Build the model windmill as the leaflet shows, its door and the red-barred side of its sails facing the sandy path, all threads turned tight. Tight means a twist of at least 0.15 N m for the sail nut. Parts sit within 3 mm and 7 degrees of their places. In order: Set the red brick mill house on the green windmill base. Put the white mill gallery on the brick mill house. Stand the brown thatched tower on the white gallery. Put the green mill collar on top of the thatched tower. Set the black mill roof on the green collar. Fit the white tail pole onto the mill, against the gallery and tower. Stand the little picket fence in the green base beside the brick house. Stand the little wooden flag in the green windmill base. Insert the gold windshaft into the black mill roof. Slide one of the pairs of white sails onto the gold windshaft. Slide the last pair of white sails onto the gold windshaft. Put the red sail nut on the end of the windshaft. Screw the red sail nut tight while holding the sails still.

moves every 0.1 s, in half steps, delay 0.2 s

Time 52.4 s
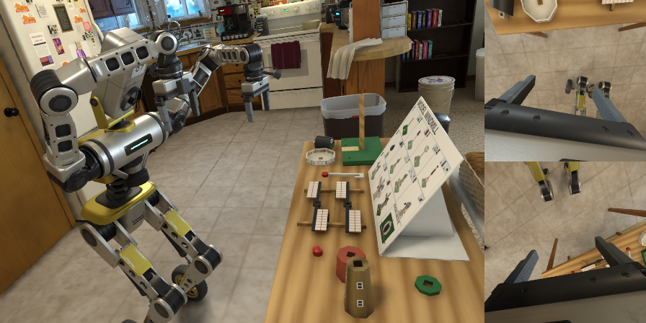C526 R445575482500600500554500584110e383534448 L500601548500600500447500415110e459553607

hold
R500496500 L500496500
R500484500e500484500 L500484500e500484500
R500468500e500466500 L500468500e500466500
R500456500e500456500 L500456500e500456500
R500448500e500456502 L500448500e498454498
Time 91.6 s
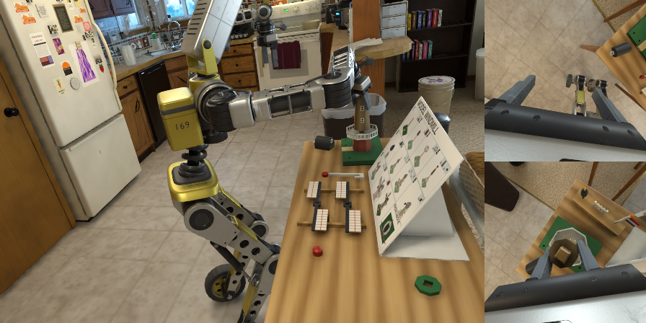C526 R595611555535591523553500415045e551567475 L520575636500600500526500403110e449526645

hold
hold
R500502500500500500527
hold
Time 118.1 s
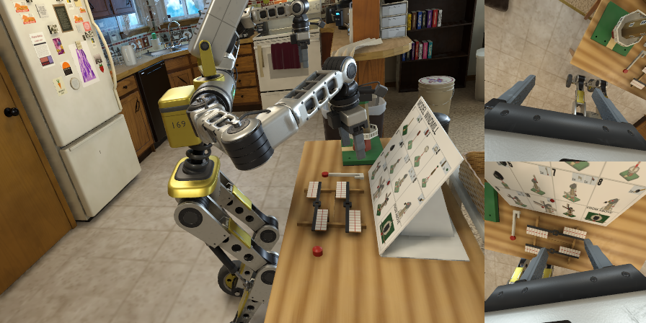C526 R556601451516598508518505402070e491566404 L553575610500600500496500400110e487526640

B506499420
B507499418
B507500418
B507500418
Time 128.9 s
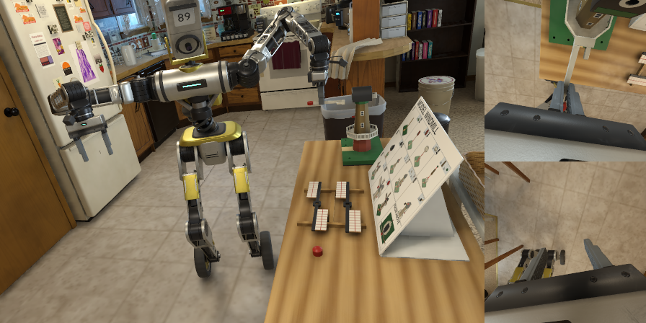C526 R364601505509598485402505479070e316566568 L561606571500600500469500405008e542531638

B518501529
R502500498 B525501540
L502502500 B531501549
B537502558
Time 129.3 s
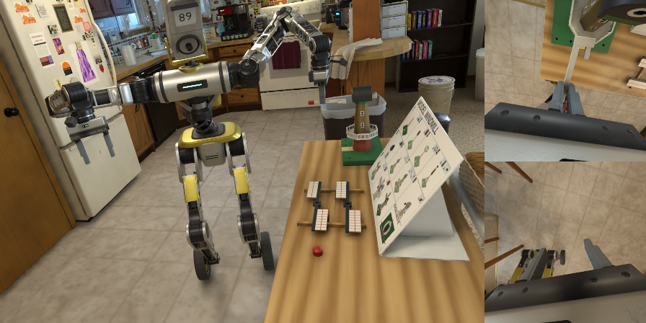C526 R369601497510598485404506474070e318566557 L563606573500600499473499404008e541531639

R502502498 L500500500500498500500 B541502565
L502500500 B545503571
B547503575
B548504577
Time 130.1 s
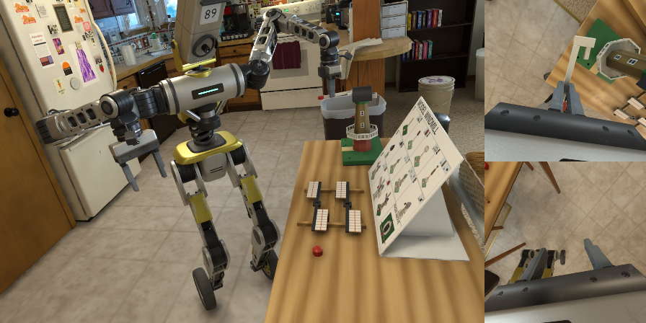C526 R428601443515598490422506438070e356566478 L575606590500600499514499401008e529531642

B539503562
L500500500 B534502555
B528501546
R498498500 B522500535
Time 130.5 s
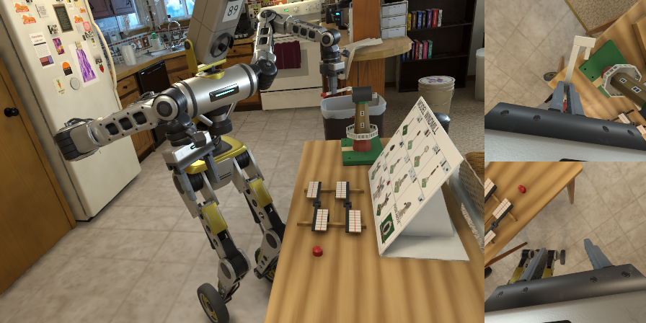C526 R465602426516598494436505423070e388566445 L579606600500600499535499406008e522531641

L500500500 B515500524
B508500513
R496500500 L500500498
hold
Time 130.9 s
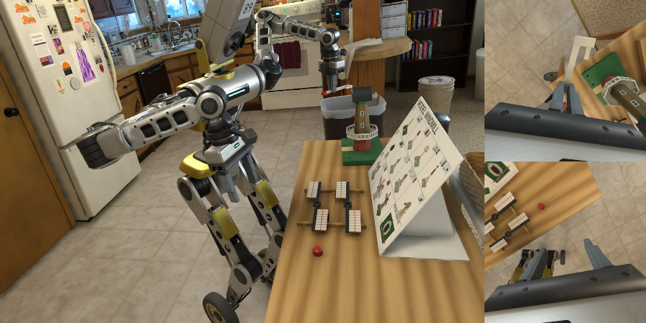C526 R486601419517599496445505416070e408566430 L579606605500600500545499411008e519531640

R498500500
hold
hold
B500500495
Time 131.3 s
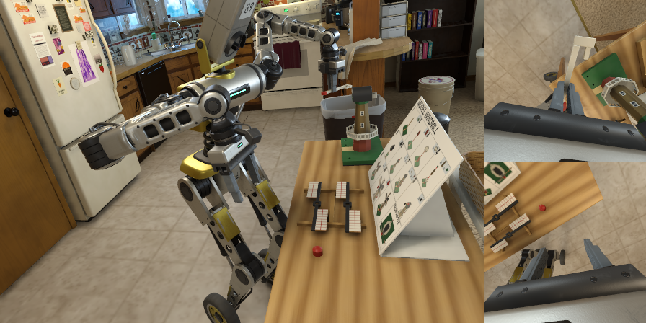C526 R487601419517598495446505416070e408566429 L579606605500600500546499411008e519531640

B500500482
L500500498 B500500464
R498500498 B500500450
B500500442
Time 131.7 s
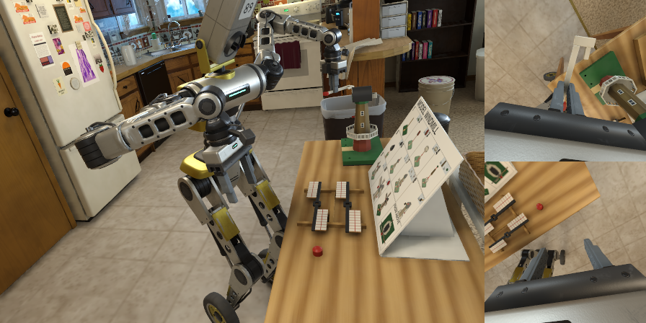C526 R482601419517598495443505418070e406566431 L581606601500600499542499409008e521531638

R498500500 L500500500 B500500442
B500500449
B500500463
B500500481
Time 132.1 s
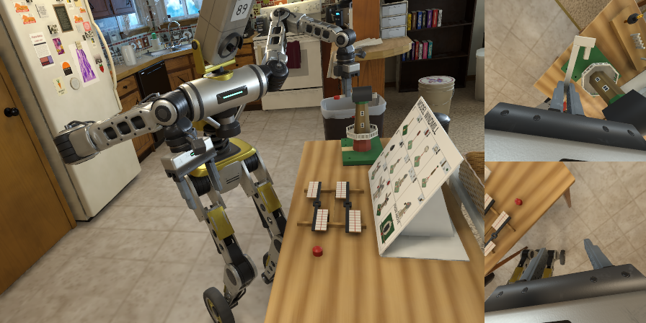C526 R462601417516598492431505428070e387566442 L588606583500600500528500404008e535531628

R502500500
R504500500 L500500502
R502500500
hold
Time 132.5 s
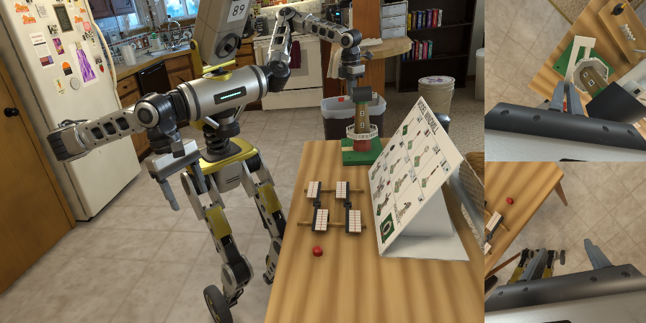C526 R453601418515598491426506433070e380566448 L590606574500600500521499402008e541531623

hold
L506500500496506500500e500522516
L512500498490514498500e502544526
L518500496484520496500e502558532
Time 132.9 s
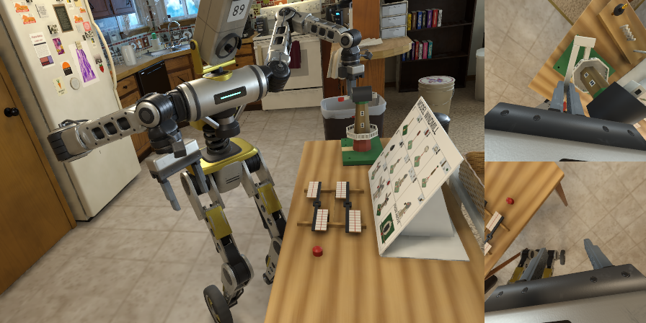C526 R454601418515598491426505433070e380566448 L590606574500600499521499402008e541531623

L522500496480526496500e502562530
L524500496478528496500e502554524
L524500496478528496500
L522498496480528496500
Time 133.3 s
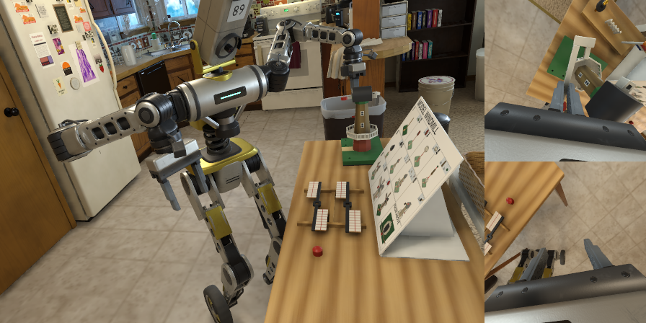C526 R454601418515598491426506433070e380566448 L595606573501599486504486401008e541542629

L522498496478530496500
L522498496478530496500
L522498496478528496500
L524498496478528496500
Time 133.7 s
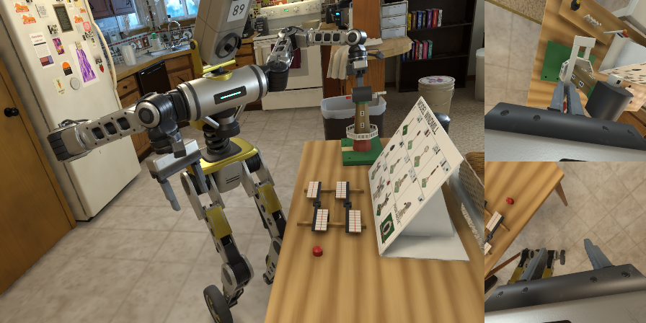C526 R454601418515598491426506433070e380566448 L599606572498595469482470406008e542551632

L522498498478528496500
L522498496478528494500
L522496496478526490500
L524496498478526488500
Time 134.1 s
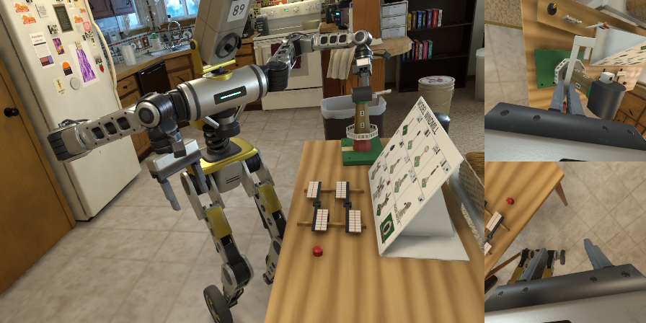C526 R454601418515598491426506433070e380566448 L604605572493590457465457417008e546558633

L524498498476524488500
L524498496476524486500
L522496498476522484500
L522496498476522484500
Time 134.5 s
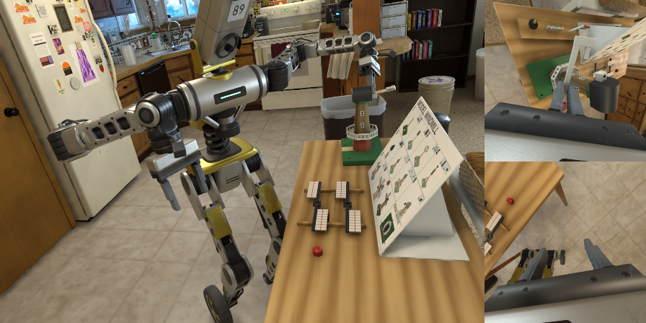C526 R454601418515598491426506433070e380566448 L609605571489580441444446437008e549565632

L522496498476522486500
L522496496476522486500
L518498494476522484500
L510500488474520482500
